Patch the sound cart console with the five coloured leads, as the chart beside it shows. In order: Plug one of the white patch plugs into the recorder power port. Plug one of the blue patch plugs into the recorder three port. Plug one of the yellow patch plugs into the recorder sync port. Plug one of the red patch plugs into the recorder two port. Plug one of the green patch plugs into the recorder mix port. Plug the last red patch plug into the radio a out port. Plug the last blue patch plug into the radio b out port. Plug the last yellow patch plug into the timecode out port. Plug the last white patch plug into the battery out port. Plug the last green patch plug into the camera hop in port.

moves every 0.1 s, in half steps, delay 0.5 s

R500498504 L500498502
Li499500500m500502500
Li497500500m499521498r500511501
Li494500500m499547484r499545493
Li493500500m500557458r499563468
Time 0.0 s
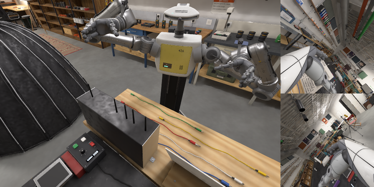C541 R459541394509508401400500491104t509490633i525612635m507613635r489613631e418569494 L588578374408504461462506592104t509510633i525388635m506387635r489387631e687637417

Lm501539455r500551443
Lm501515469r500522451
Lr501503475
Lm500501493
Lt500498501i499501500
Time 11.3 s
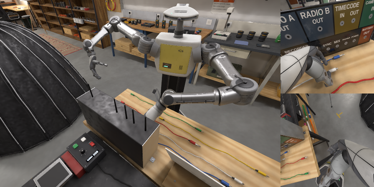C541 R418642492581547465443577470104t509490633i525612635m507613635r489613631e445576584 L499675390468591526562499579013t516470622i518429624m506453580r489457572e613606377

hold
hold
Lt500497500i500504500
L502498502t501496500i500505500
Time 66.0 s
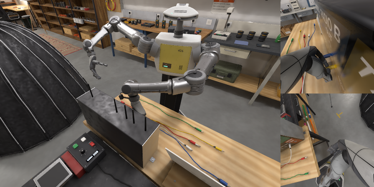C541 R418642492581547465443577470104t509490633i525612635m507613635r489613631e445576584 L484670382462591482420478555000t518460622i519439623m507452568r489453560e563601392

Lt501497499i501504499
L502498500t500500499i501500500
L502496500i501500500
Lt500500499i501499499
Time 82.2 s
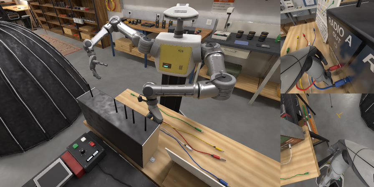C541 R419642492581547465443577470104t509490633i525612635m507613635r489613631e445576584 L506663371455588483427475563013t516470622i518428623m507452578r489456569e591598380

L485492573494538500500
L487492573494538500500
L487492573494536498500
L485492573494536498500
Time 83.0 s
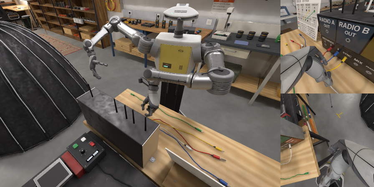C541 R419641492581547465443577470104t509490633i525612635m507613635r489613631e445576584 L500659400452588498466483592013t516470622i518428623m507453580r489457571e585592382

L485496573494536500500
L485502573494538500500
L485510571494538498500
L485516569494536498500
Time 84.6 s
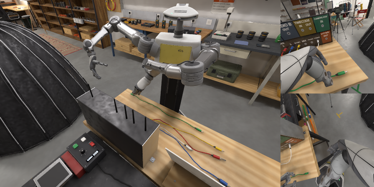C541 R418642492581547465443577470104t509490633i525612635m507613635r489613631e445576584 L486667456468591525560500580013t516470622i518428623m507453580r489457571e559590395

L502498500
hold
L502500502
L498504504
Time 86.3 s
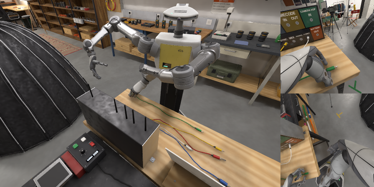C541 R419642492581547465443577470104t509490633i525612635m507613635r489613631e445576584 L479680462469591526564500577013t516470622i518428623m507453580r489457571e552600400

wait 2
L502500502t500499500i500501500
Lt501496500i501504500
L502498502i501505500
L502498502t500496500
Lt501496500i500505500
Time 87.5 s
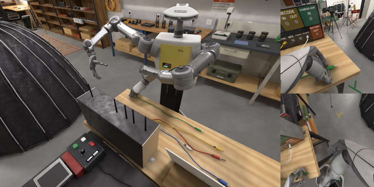C541 R418642492581547465443577470104t509490633i525612635m507613635r489613631e445576584 L479681462469591526564500577005t517465622i519435624m507453580r489457571e552601401

L502490502t501485494i503515491m500500496
L502478500t501485494i503514492r500500497
L502462498t501485494i502514492m500500497r500500497
L502450494500496500500t501485494m500500497r500500497
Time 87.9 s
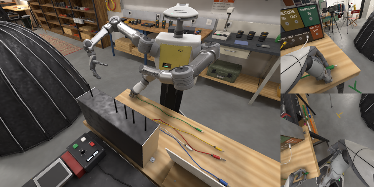C541 R419642492581547465443577470104t509490633i525612635m507613635r489613631e445576584 L479681462468591526564500577000t518462622i519438624m507453580r489457571e552601401

L505450484502488498500t501487496i499512494m500500497r500500497
L505458474502480498500t501492498i498507497m500500497r500499497
L506472462504472500500t501493498i499506497m500500497r500499497
L506484450504466500500t501492497i501508496m500500497r500499497
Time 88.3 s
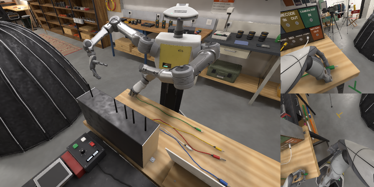C541 R418642492581547465443577470104t509490633i525612635m507613635r489613631e445576584 L479677462468591526564500577000t518461621i522440623m507453575r489457567e552598400

L506492446506462500500t501491497m500500497r500499498
L506492446506460500500t501489496i502510495m500499498r500499499
L508492446506460500500t501488495i502512494r500498499
L509492444506460500500t502487495
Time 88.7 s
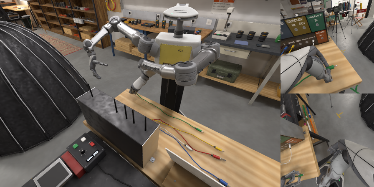C541 R418642492581547465443577470104t509490633i525612635m507613635r489613631e445576584 L479668457466591523553498585000t518461622i519439623m507453571r489456563e554593399

L506494446504460498500t502486495i503513493
L504494446504460498500t502486494i503514492
L506494446506462500500t502485494i503515492
L506492446506462500500t502485494
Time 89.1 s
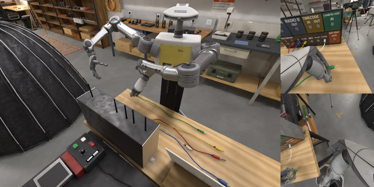C541 R418642492581547465443577470104t509490633i525612635m507613635r489613631e445576584 L480667445460590518528494596000t518461622i519439623m507452568r489454561e557594396

L506492446506460500500t502485494e504512496
L506492446504460498500t502489496i496509495m500500499e502514498
L506492446504460498500t503487494i496510494
L506492446506460500500t503486493i498512493
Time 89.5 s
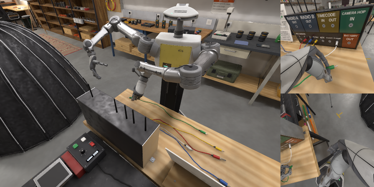C541 R418642492581547465443577470104t509490633i525612635m507613635r489613631e445576584 L481666433457590510500489599000t518460622i522440623m507452568r489453560e559596395

L504494446506460500500t503484493i501513493e498490502
L504492446506462500500e494480504
L504490446504462500500e494488504
L506494448504462500500e496488504
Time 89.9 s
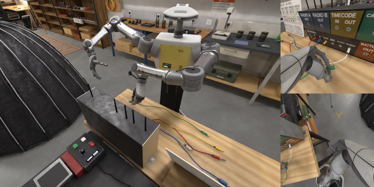C541 R418641492581547465443577470104t509490633i525612635m507613635r489613631e445576584 L482664421456590501472485595000t518461622i521440623m507452567r489453560e561598393

L502498450506464500500e490482508
L496502454504468500500
L490512461504476500500
L487522467502482500500
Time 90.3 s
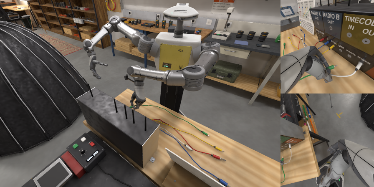C541 R418642492581547465443577470104t509490633i525612635m507613635r489613631e445575584 L482663410457590493447481583000t518461622i519440623m507452567r489453560e561596393

L485522473502486500500
L485520477500488500500
L489514485500492500500
L494508492
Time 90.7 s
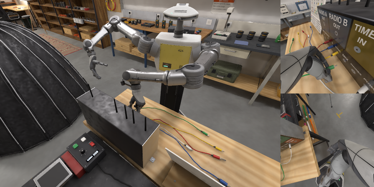C541 R419642492581547465443577470104t509490633i525612635m507613635r489613631e445575584 L481664400459590486430479568000t518461622i519440623m507452567r489453560e560595394

L500502498500498502500
L502500500
hold
hold
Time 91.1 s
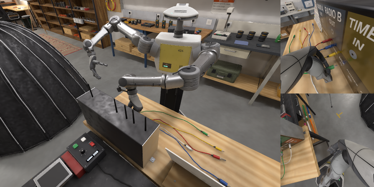C541 R418642492581547465443577470104t509490633i525612635m507613635r489613631e445575584 L478669395461591484424478561000t518461622i519440623m507452567r489453560e557598397

hold
L502498500502498500500
L500498500502496498500
L498498498504496498500
L496496496504496498500
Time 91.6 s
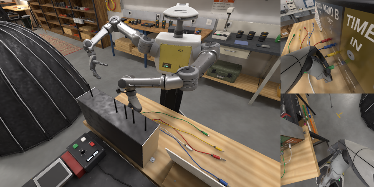C541 R418642492581547465443577470104t509490633i525612635m507613635r489613631e445575584 L477670394461590484424478561000t518461622i519440623m507452567r489453560e556599397

L498496496502496498500
L498498496
L498498494
L498498494
L498498494
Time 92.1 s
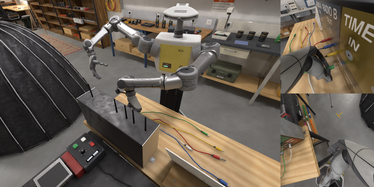C541 R418642492581547465443577470104t509490633i525612635m507613635r489613631e445575584 L477670394462591485422477558000t518461622i519440623m507452567r489453560e555599398

L498498496500500500500
L498498496
hold
L502498500
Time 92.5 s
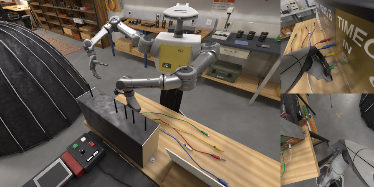C541 R418642492581547465443577470104t509490633i525612635m507613635r489613631e445575584 L476670392463592485421478557000t518461622i519440623m507452567r489453560e555599398

hold
hold
hold
hold
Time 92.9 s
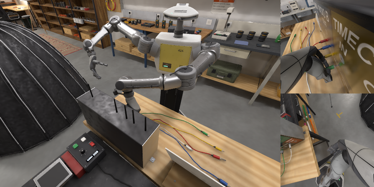C541 R419641492581547465443577470104t509490633i525612635m507613635r489613631e445575584 L475670392463592485421478557000t518461622i519440623m507452567r489453560e554599399

hold
L500498498
L498498494t504478489i504518490m500500501
L494498490t504476488i504519488
L493500488498500502500t504475488i504521488
L491500486
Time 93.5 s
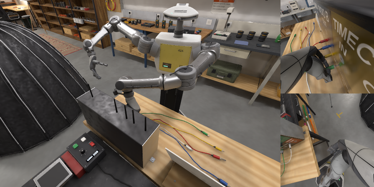C541 R419642492581547465443577470104t509490633i525612635m507613635r489613631e445575584 L475670392463592485421478557000t518461622i519440623m507452567r489453560e554599399

L491498484
hold
hold
hold
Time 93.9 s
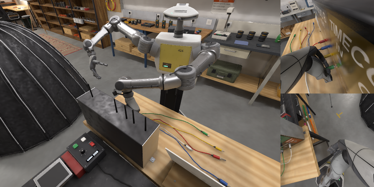C541 R419641492581547465443577470104t509490633i525612635m507613635r489613631e445575584 L474670391463592485421478557000t518460622i519440623m507452568r489453560e554600399

L498498494
L502498498
L504498502
L506500504
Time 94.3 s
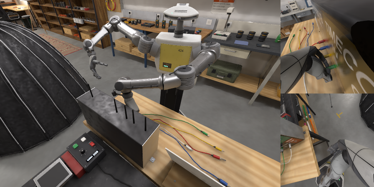C541 R419641492581547465443577470104t509490633i525612635m507613635r489613631e445575584 L474670389463592484421478557000t518460622i520440623m507452568r489453560e553600400

L506498504
hold
Lt504478488i503519489m500500499
Lt505475487i504521487
hold
Ri499500500m500493500r500498500
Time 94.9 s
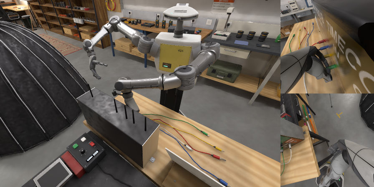C541 R418642492581547465443577470104t509490633i525612635m507613635r489613631e445575584 L474670390463591484421478557000t518460622i520440623m507452568r489453560e554599399

Ri496500500m499472494r499479500
Ri493500500m499447474r499445485
Ri493500500m500447452r500438458
Rm501469459r501459445
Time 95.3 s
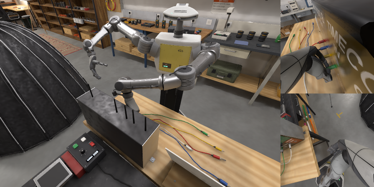C541 R418642492581547465443577470104t509490633i525612635m507613635r489613631e445575584 L474670390463591484421478557000t518460622i519440623m507452567r489453560e554599399

Rm501490478r502487460
Rm501498492
Rm500499494r501500494
Rr500500498
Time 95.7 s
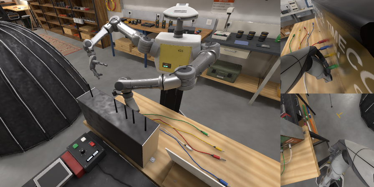C541 R418642492581547465443577470078t509490633i518612635m505557607r488556613e445575584 L474670390463591484421478557000t518460622i519440623m507452567r489453560e554599399

Rm500500498
hold
hold
hold
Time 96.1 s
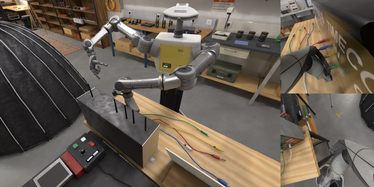C541 R418642492581547465443577470073t509490633i516612634m507547582r490543572e445575584 L474670390463591484421478557000t518460622i519440623m507452567r489453560e554599399

R508496498500498502500t501505501i500492502 Lt502487494i502511494
R512494495498498504500t502509501i500488502 L504498502t500499500i500501500
R521492489498496508500t502511501i500487501 Lt500501500i500499500
R527490483495494512500t502510500i500489499
R533488475495492514500t502509498i500491495 L502496502t500501500i500499500
R537486474493490516500t502509495i500491492 L504494502i500499500
R541486472493490516500t502509492i500491490 L506488504t499505499i499495499m500500501
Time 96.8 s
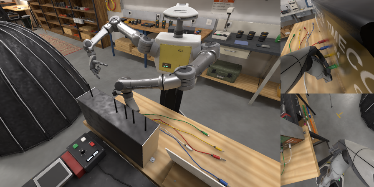C541 R419641491581547466443576470068t509493634i516607635m507547580r489543572e445575584 L474670390463591484421478557000t518460622i519440624m507452567r489453560e554599399

R541484472493490516500t502509491i500491493 L512480505t499507499i499491499m500501506r500502505
R541484474493490516500t502509493i500491496 L524468505500502502500t499506500i499492500m500501509r500503507
R539486474493490516500t502510496i501491499 L536458504502506502500m500502508r500503507
R541486472493490516500t502508499i501495500 L554450500506510506500m499500506r500501506
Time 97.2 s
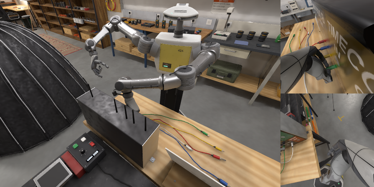C541 R424640487578553468438570465045t512507633i517591633m507547580r489543572e447575585 L474669390463591484421478557001t517462623i519438624m507452567r489453560e554599399

R541486472493490516500i501495500 L570446497510514508500m499500504
R541486474493490516500t500504500i500496500 L586446492512518511500
R539486474493490516500t501504500e492502494 L597448488513522513500r500500501
R539486474493490516500t501504500e488504489 L601448487513524513500
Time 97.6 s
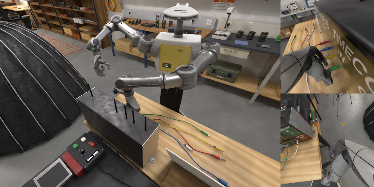C541 R432638482574560471433561457027t515519623i517578624m507547580r489543572e448574586 L477665390462591484422477558012t516469622i518429623m507453575r489456566e558595396

R539486472493492516500t500503499i500496499m500500499r500500499 L601448485513524513500
R541486474493492516500t500501500i500499500m500500501r500501500 L597448480515524513500
R541486474493490516500m500500501r500501500 L595446474515524515500
R541486472495490516500i500501500r500500501 L592444466515524515500
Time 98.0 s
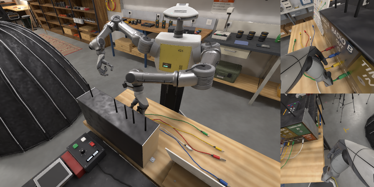C541 R439636476569567473430551450017t516527622i518572624m507547580r489543572e447574585 L491654390455589494430469565012t516470622i518428624m506454579r489457571e579589384

R539486472495490516500r500499500 L590442460513524515500
R539488474493490516500 L588444456513524513500
R539488474493490516500 L588444454513524515500
R541488474493490516500 L586442452515524515500
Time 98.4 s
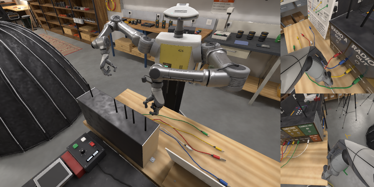C541 R447634470562574474429541443012t516530622i518570624m507547580r489544571e445573583 L510643387446584511446456572012t516470622i518428624m506454580r489457571e609586377

R541486474493490516500 L586442452515524515500
R539486474493490516500 L584444454513524515500
R537488476493490516500 L580446456511522515500
R529490481495492512500 L562458467509518512500
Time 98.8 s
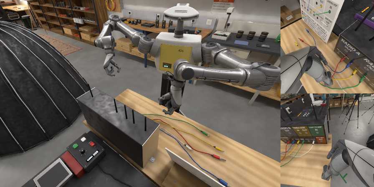C541 R454631464555579475429530436013t516530622i518571623m507547581r489543571e442571579 L528632379442577527463445575013t516470622i518428624m506454580r489457571e637586380

R519492489498496508500 L539474482508512508500
R512496493498498504500 L525484489506508504500
R506496496498498504500e495488486 L521484489504506504500
R504492496498500504500e507462486 L523484489504506504500
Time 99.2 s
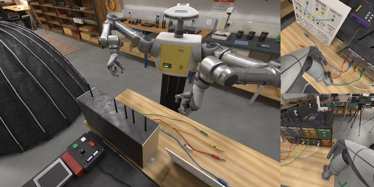C541 R462629458548584475431519430013t516530622i518571623m507547581r489543571e436569572 L546620370440567544482435574013t516470622i518428624m506454580r489457571e656588386

R508492496498498506500e519436481 L527484489504506504500
R518496493500496506500e521420469 L529482489504506504500
R516496493498496504500e538408466 L529480485504508504500
R516494493496496504500e554396458 L531478483504510506500
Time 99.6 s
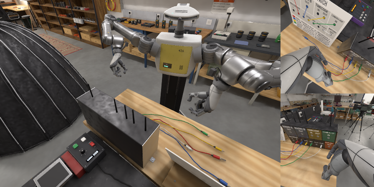C541 R465628455544586475432514428013t516530622i518571623m507547581r489543571e434568569 L554614366441562552491431572013t516470622i518428624m506454580r489457571e660589388

R516494493496496506500e568384447 L533478483504510506500
R518494491498496506500e581384434 L535476484506508506500
R519496489498494506500e588392422 L537476484506510506500
R521494483498494508500e561428433 L545470478506512508500
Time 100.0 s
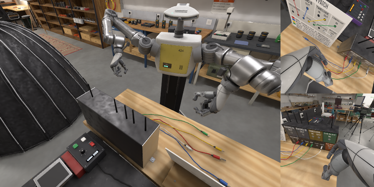C541 R467627454541588475433511427013t516530622i518571623m507547581r489543571e440553564 L559611363442558556496429570013t516470622i518428624m506454580r489457571e663589389

R515494489498496506500e524468461 L551466474508514508500
R504496496e501494488 L535474482506512506500
Re496500496 L512486497
hold
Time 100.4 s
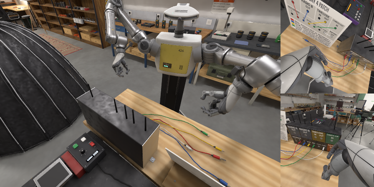C541 R470627452538589475435507425013t516530622i518571623m507547581r489543571e456529552 L565606360443554562504426568013t516470622i518428624m506454580r489457571e665590390

L498496504
hold
hold
L500500502
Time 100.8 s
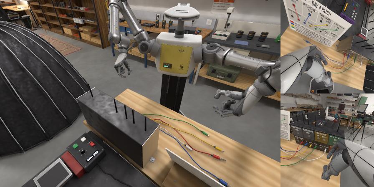C541 R473626449536590475437504423013t516530622i518571623m507547581r489543571e459525547 L574601355446548569513424564013t516470622i518428624m506454580r489457571e665590390

R498498504 L498500502
hold
R500498504
hold
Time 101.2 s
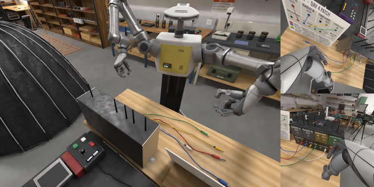C541 R473626449536590475437504423013t516530622i518571623m507547581r489543571e459525547 L574600355446549569513424564013t516470622i518428624m506454580r489457571e665590390

hold
B500503500
B499514500
B497530500
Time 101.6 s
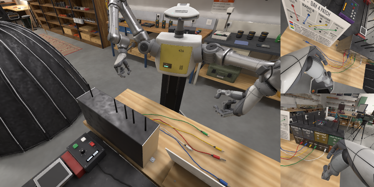C541 R472626450536590475437504423013t516530622i518571623m507547581r489543571e459526548 L573601355446549569513424564013t516470622i518428624m506454580r489457571e665590390

B496545500
L518500499 B496553500
B496555500
B496549500
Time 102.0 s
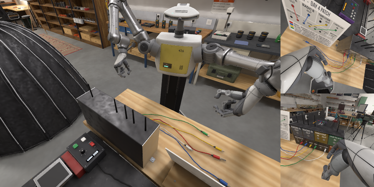C541 R473626449536590475437504423013t516530622i518571623m507547581r489543571e461526547 L573601355446549569513424564013t516470622i518428624m506454580r489457571e667590390

B497537500
L488496507500500498500 B498520500
hold
hold
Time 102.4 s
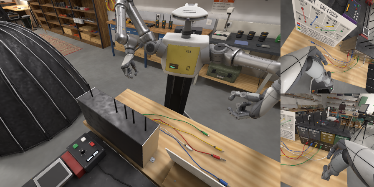C541 R492626444536590475437504423013t516530622i518571623m507547581r489543571e481525541 L593601350446549569513424564013t516470622i518428624m506454580r489457571e686590384

hold
hold
hold
hold
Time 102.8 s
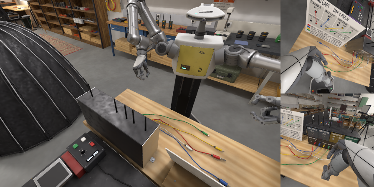C541 R504626440536590475436504423013t516530622i518571623m507547581r489543571e490526539 L605601346446548569513424563013t516470622i518428624m506454580r489457571e695589381

hold
hold
hold
R498498502
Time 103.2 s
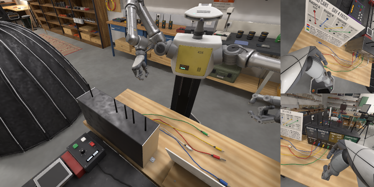C541 R503626441536590475436504423013t516530622i518571623m507547581r489543571e490526539 L604601346446549569513424564013t516470622i518428624m506454580r489457571e696590381

R496496498498502498500
R490492496494504496500e480516507
R484490491492504494500e467526513
R479490487490504494500e459536516
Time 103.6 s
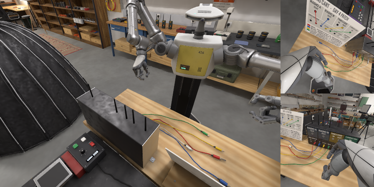C541 R503626441536590475436504423013t516530622i518571623m507547581r489543571e490526539 L604601346446549569513424564013t516470622i518428624m506454580r489457571e696590381

R473490483490506492500e453544516
R471490479489508487500e445552516
R467492474489510485500e437562513
R467496468487508485500e432572509
